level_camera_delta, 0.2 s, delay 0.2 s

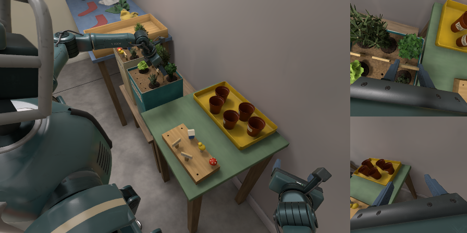R 325 566 266, 46 50 74, 84 2 -54, 82. L -97 617 861, 34 92 17, 46 0 -89, 47. Base. Camera 770, -4 75 66, 100 5 0

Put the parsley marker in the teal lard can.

R500500500 L499504501500500500492 B500500500
